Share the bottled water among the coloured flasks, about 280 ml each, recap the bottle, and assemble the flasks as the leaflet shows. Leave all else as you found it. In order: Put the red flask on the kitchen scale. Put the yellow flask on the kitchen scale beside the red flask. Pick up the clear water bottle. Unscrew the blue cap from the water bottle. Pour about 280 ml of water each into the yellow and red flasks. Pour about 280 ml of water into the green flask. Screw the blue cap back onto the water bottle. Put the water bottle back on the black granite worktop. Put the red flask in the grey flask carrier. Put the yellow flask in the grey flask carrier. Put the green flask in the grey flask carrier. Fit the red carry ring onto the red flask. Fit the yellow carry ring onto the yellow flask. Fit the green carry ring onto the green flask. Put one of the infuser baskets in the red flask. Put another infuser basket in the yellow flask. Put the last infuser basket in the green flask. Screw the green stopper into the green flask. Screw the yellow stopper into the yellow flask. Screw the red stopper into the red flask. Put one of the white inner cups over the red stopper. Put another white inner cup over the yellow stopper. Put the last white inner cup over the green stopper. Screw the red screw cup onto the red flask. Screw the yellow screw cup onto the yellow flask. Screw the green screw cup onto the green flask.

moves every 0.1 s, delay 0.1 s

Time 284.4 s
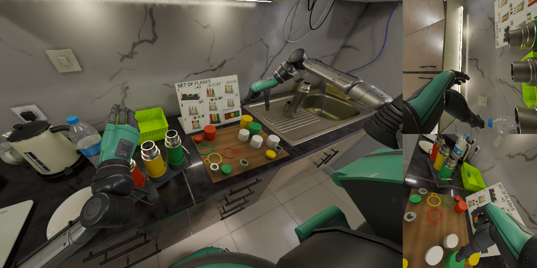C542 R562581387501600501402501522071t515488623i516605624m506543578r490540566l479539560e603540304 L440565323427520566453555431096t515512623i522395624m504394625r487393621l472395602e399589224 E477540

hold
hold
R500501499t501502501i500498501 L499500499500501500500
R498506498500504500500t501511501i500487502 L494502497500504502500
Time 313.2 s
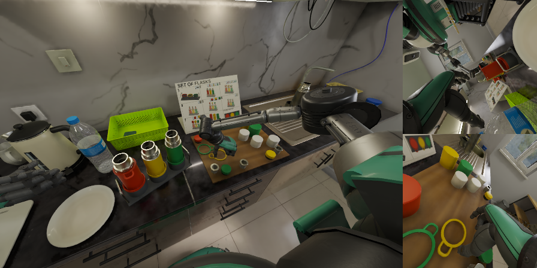C542 R530629357500600501596500528051t515502624i515592625m506543574r490540566l479539560e576544321 L396583301537521590407500538096t515512623i522395624m504394625r487393621l472395602e379548192 E477540

hold
hold
hold
R499500500500494500500t500502499i500497498
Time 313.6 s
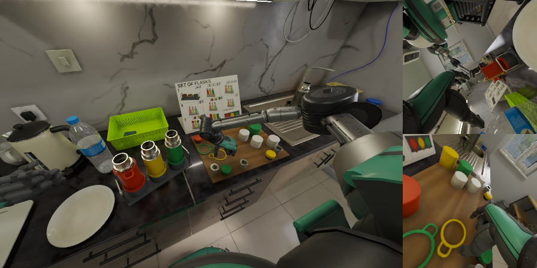C542 R530628357500600501596500528051t515502624i515592625m506543574r490540566l479539560e576544321 L396583301537521590407500538096t515512623i522395624m504394625r487393621l472395602e379548192 E477540

R498499501500487500500t500506494i500491489
R499499501500483500500t501512486i501487482
R499499500500482500500t501511484i501489485
R499499500500481501500t500510488i501492492
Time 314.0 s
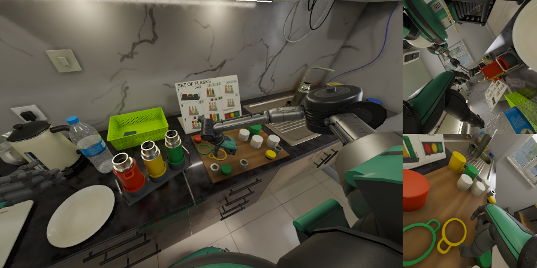C542 R530628357500600501589500546035t516512616i516579612m506543574r490540566l479539560e579543320 L396583301537521590407500538096t515512623i522395624m504394625r487393621l472395602e379548192 E477540

R499499501500481501500t500504494i500497498
R499499501500481501500t500503498i500497500e511494495
R498499501500481501500t500502499i500499500
R498499500500481501500t500503499i500497499m500500499r500500499l500500499
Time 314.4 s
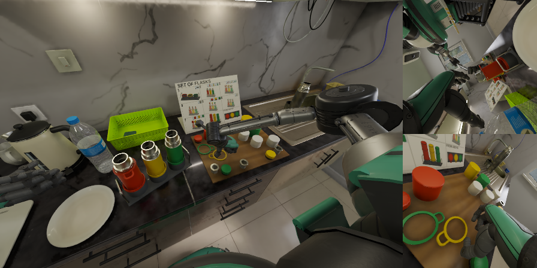C542 R529628358499600500572501569026t516518607i516574608m506543574r490540566l479539560e584541318 L396583301537521590407500538096t515512623i522395624m504394625r487393621l472395602e379548192 E477540

R499499500500481500500t500502500i500499500m500500501r500499500l501500500
R499499501501481501500t500501500i500498500m500501500r500500499
R499499501501482501500i500501500m500500501r500500501l500500501
R499499500500482501500
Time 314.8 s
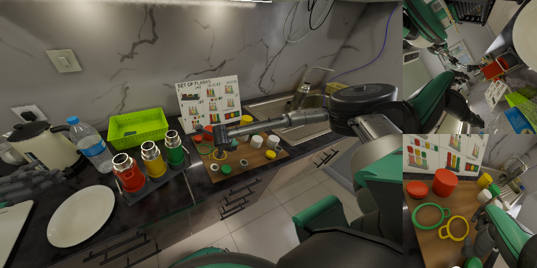C542 R528628358498600500550501586023t516520607i517572608m506544574r490540566l479539560e590540314 L396583301537521590407500538096t515512623i522395624m504394625r487393621l472395602e379548192 E477540

R498499501500481501500i500501500e512495492
R498499501500481501500
R499499501500481501500
R499499500500481501500
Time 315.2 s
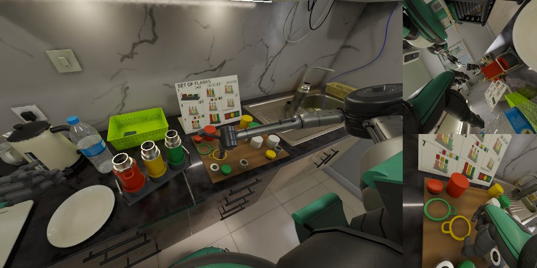C542 R527628358497600499524502597023t516520607i517573608m506543575r490540567l478539560e596539310 L396583301537521590407500538096t515512623i522395624m504394625r487393621l472395602e379548192 E477540

R499499501500481501500e514504488
R499499501500481501500
R499499501501481500500
R498498501501481501500
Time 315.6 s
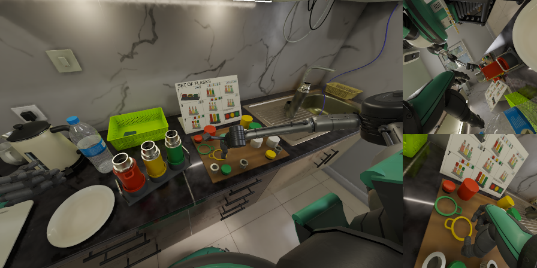C542 R527627358497600498496502600023t516520607i517573608m506543575r490540567l478539560e601540306 L396583301537521590407500538096t515512623i522395624m504394625r487393621l472395602e379548192 E477540

R498499501500482501500
R499499501500482501500
R499499501500481501500
R499499500499481501500
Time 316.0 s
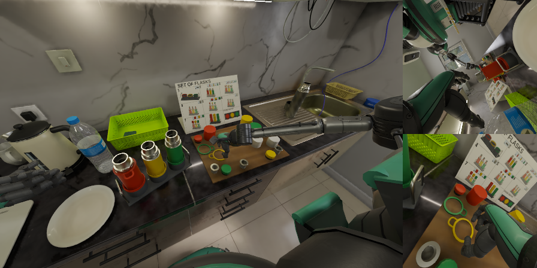C542 R526627359496600498469501595023t516520607i517573608m506543575r490540567l478539560e604539303 L396583301537521590407500538096t515512623i522395624m504394625r487393621l472395602e379548192 E477540

R499499501499481500500
R498499501500481500500
R498499501500481501500
R499499500500481501500e501500499
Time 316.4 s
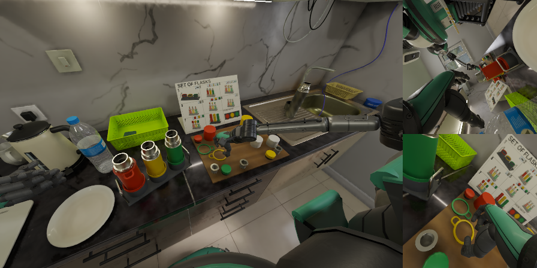C542 R525627359497600496443502582023t516520607i517573608m506543575r490540567l478539560e605539302 L396583301537521590407500538096t515512623i522395624m504394625r487393621l472395602e379548192 E477540

R499499501500481500500e500502500
R498499501500481500500
R498498501499480500500
R498499501499480500500
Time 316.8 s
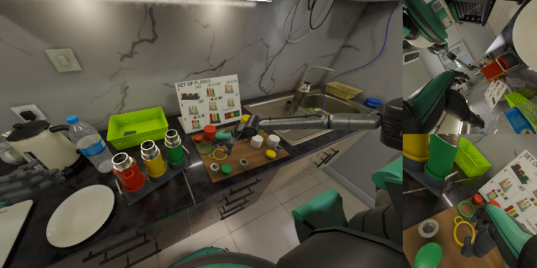C542 R525626359498600495423501564023t516520607i517573608m506543575r490540567l478539560e604538302 L396582301537521591407500538096t515512623i522395624m504394625r487393621l472395602e378548192 E477540

R498499501500481501500
R498499500500481501500
R498499500499480500500
R498499501499480500500
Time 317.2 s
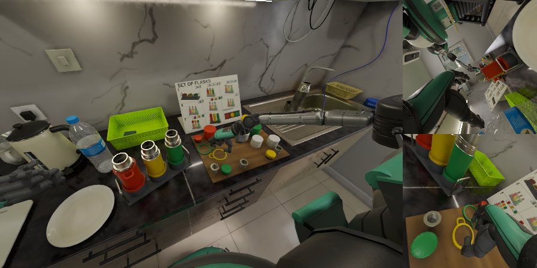C542 R524625360499600494408502539023t516520607i517573608m506543575r490540567l478539560e602540305 L396582301537521591407500538096t515512623i522395624m504394625r487393621l472395602e379548192 E477540

R498499501499481500500
R498499501500481500500
R498499500500481500500
R499499500499481500500
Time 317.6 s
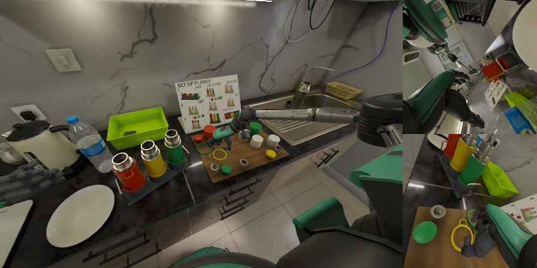C542 R523625360501600493401502512023t516520607i517573608m506543575r490540567l478539560e598542309 L396582301537521590407500538096t515512623i522395624m504394625r487393621l472395602e379548192 E477540

R498499501499481500500
R498499501499481500500
R498499501499481500500
R499500500500481500500
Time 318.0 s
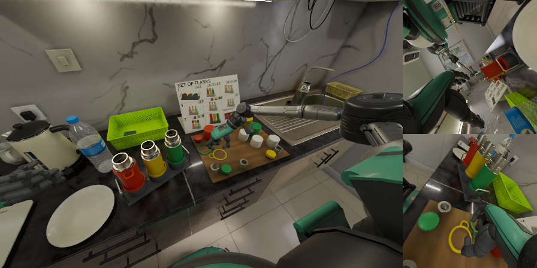C542 R523625360503600492401502484023t516520607i517573608m506543575r490540567l478539560e592544313 L396582301537521591407500538096t515512623i522395624m504394625r487393621l472395602e379548192 E477540

R498499501500481500500e482501511
R498499501499481499500
R498499501499482499500
R499500500500489500500
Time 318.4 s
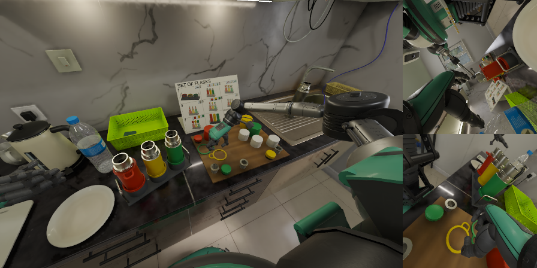C542 R522625361506600492410502457023t516520607i517573608m506543575r490540567l478539560e584545317 L396583301537521591407500538096t515512623i522395624m504394625r487393621l472395602e378548192 E477540

R500500500500496500500
hold
hold
hold
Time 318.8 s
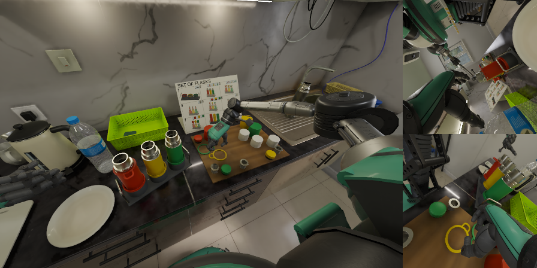C542 R522625361506600493413502450023t516520607i517573608m506543575r490540567l478539560e583545318 L396583301537521590407500538096t515512623i522395624m504394625r487393621l472395602e378548192 E477540

hold
R499500500500493500500
R498500500500485500500
R498500501499481500500
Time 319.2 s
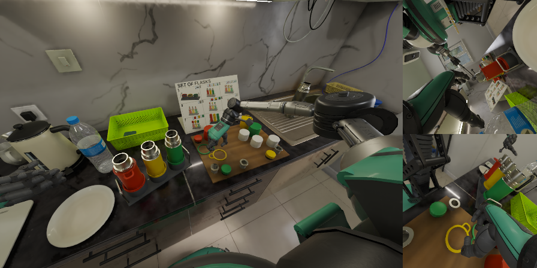C542 R521625361507600493417502444023t516520607i517573608m506543575r490540567l478539560e580546319 L396583301537521590407500538096t515512623i522395624m504394625r487393621l472395602e378548192 E477540

R498500501499481500500
R498501500499481499500e477501508
R498502500499481499500
R498503501500481500500
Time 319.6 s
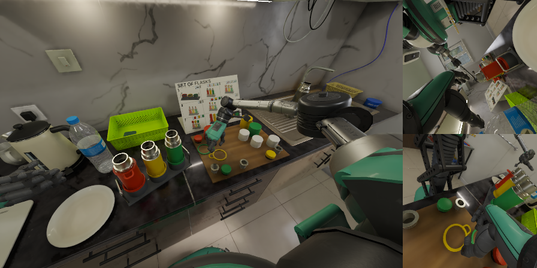C542 R521626361509599494436501423023t516520607i517573608m506543575r490540567l478539560e571547322 L396583301537521591407500538096t515512623i522395624m504394625r487393621l472395602e379548192 E477540

R498506501500481500500
R498510500499485500500
R499513500499491499500
R500509500500496499500
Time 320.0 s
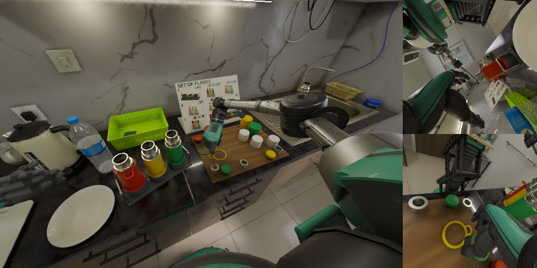C542 R520629362510599495456500410023t516520607i517573608m506543575r490540567l478539560e562551324 L396583301537521591407500538096t515512623i522395624m504394625r487393621l472395602e379548192 E477540

hold
hold
hold
hold
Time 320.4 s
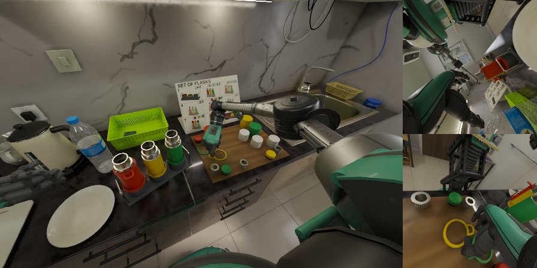C542 R520630362511599496458501409023t516520607i517573608m506543575r490540567l478539560e562551324 L396583301537521590407500538096t515512623i522395624m504394625r487393621l472395602e379548192 E477540

hold
hold
hold
hold
